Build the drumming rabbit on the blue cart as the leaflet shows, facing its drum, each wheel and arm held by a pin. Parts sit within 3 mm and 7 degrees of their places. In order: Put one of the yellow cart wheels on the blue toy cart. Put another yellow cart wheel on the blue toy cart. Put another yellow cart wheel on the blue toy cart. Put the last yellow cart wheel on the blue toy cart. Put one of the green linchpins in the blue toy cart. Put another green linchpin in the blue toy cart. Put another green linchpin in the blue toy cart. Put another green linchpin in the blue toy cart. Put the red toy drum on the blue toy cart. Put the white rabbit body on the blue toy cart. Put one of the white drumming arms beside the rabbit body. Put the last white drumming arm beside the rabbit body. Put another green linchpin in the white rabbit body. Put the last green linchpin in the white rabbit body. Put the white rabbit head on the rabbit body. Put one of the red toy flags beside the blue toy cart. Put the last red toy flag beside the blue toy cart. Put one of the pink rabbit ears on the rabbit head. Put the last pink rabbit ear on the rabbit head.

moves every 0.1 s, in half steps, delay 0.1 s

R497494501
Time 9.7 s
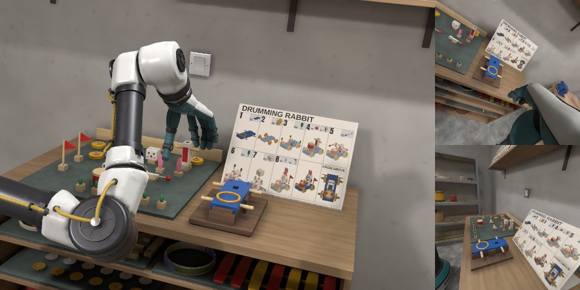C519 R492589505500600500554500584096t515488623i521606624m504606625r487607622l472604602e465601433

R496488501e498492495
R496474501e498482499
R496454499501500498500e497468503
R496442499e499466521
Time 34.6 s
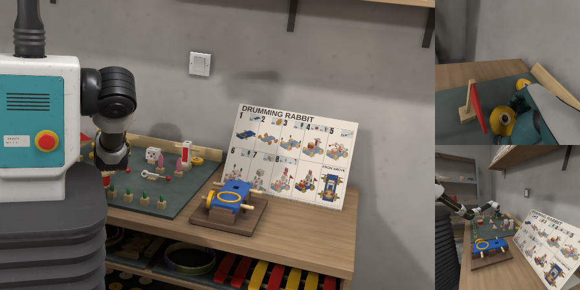C519 R405666689476596490459500591033t515513624i515579626m507543572r490540564l478539558e436630594

Rt501522497i502479496m500500497r500500497
Rt501522496m500500497r500500497l501501498
Rm500500497l501501498
Rm500500497r500500497l500500498
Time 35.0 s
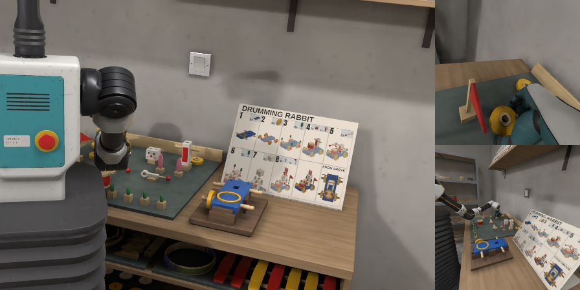C519 R405666689476596490459500591032t515514624i515578625m507544569r490540561l479540555e436630594

R499492497t501521496m500500497l500500498
R501470496
R506442494499502496500t501520497i502481497m500500497r500501498l500501498
R518414485499502491500
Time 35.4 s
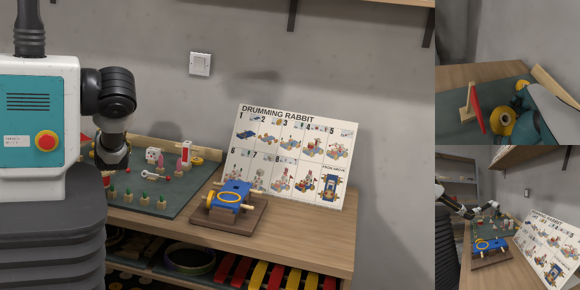C519 R405662689476597490459500591032t515514624i515578625m507544565r490540559l479540553e436629594

R528400476497502484500t501519498m500501498r500501498l500501498
R539396469497502480500i502482497m500501498r500501499
R546398466495504477500t501518498l500501499
R558416457495504473500t501518497m500501499r499501499
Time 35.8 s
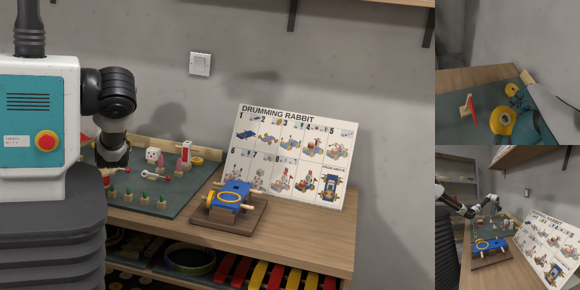C519 R413643684488599488462506592033t515514625i515578625m507545563r490541557l478542551e436627596

R571434449493506466500
R580468442493506461500
R584492438493506459500
R584512438491506459500
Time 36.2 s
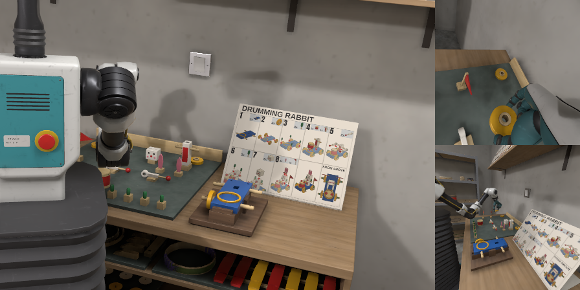C519 R429635673511598485468517593033t515514624i515578625m507545562r490542556l478542551e437629595

R584516438492506457500
R585520439492506457500
R584522438491506459500
R585522439491506459500
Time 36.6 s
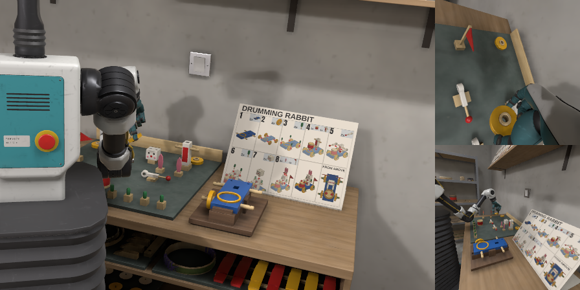C519 R448640660539590479481531593033t515514624i515578625m507545562r490542556l478542551e440635588

R585522441493506459500
R585522441494506457500
R585524441494506457500
R585522439492506457500
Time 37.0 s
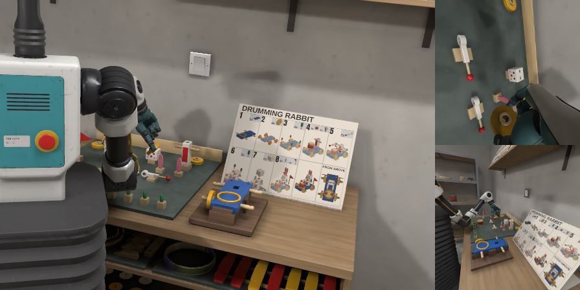C519 R464643650558577474492537593033t515514624i515578625m507545562r490542556l478542551e446642579

R585524439491508459500
R585522439493508459500
R585524439493506459500
R585526441493506459500
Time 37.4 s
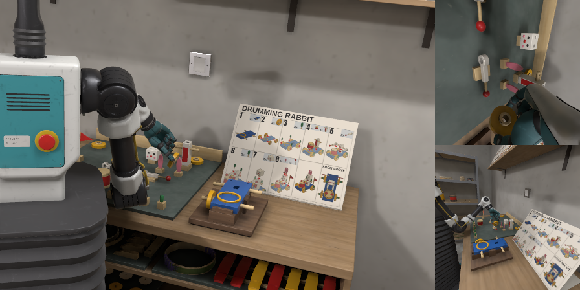C519 R482648639575557468507541591033t515514624i515578625m507545562r490542556l478542551e456647567

R585528441493506459500
R585536441493506459500
R582538442494506462500
R574532452496506471500
